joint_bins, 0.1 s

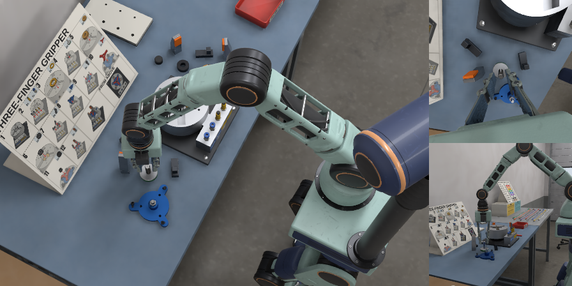R joints -10 43 8 100 -9 38 83, 518 142 66, 0 0 -100, -86 -51 0, 28. Torso joints 409. Base. Camera 49 682 1849, 17 -35 -92, -89 -47 1

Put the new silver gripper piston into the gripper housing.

128 128 128 128 128 128 128 0 128 128 128 128
